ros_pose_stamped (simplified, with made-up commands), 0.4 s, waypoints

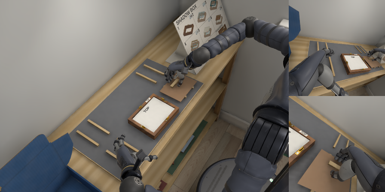R 531 -69 844, 0 9 -100, 100 1 0, 36, tips 15 21 124, 21 72 125, 4 72 125, -12 73 122, -28 76 109. L 429 342 920, 0 -82 -57, -100 0 0, 96, tips 15 26 115, 21 -120 116, 4 -120 117, -12 -120 113, -28 -117 93. Camera 93 712 1789, 41 -51 -76, -81 -59 -4
right_pose: {position: {x: 0.5305, y: -0.0692, z: 0.8440}, orientation: {x: -0.705, y: -0.708, z: -0.030, w: 0.033}}
right_gripper: {position: 0.0365}
right_thumb: {thumb_x: 0.0150, thumb_y: 0.0206, thumb_z: 0.1244}
right_index: {index_x: 0.0211, index_y: 0.0722, index_z: 0.1253}
right_middle: {middle_x: 0.0041, middle_y: 0.0720, middle_z: 0.1254}
right_ring: {ring_x: -0.0125, ring_y: 0.0733, ring_z: 0.1216}
right_little: {little_x: -0.0277, little_y: 0.0756, little_z: 0.1094}
left_pose: {position: {x: 0.4291, y: 0.3422, z: 0.9197}, orientation: {x: 0.628, y: -0.626, z: 0.327, w: 0.327}}
left_gripper: {position: 0.0960}
left_thumb: {thumb_x: 0.0147, thumb_y: 0.0257, thumb_z: 0.1152}
left_index: {index_x: 0.0213, index_y: -0.1196, index_z: 0.1160}
left_middle: {middle_x: 0.0042, middle_y: -0.1204, middle_z: 0.1166}
left_ring: {ring_x: -0.0125, ring_y: -0.1203, ring_z: 0.1132}
left_little: {little_x: -0.0284, little_y: -0.1167, little_z: 0.0927}

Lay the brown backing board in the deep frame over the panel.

right_pose: {position: {x: 0.5307, y: -0.0690, z: 0.8397}, orientation: {x: -0.705, y: -0.708, z: -0.031, w: 0.033}}
right_gripper: {position: 0.0234}
right_thumb: {thumb_x: 0.0151, thumb_y: 0.0268, thumb_z: 0.1244}
right_index: {index_x: 0.0211, index_y: 0.0639, index_z: 0.1253}
right_middle: {middle_x: 0.0041, middle_y: 0.0639, middle_z: 0.1254}
right_ring: {ring_x: -0.0125, ring_y: 0.0650, ring_z: 0.1216}
right_little: {little_x: -0.0278, little_y: 0.0676, little_z: 0.1094}
left_pose: {position: {x: 0.4291, y: 0.3421, z: 0.9198}, orientation: {x: 0.628, y: -0.626, z: 0.327, w: 0.327}}
left_thumb: {thumb_x: 0.0146, thumb_y: 0.0258, thumb_z: 0.1151}
left_ring: {ring_x: -0.0124, ring_y: -0.1196, ring_z: 0.1135}
left_little: {little_x: -0.0284, little_y: -0.1166, little_z: 0.0930}
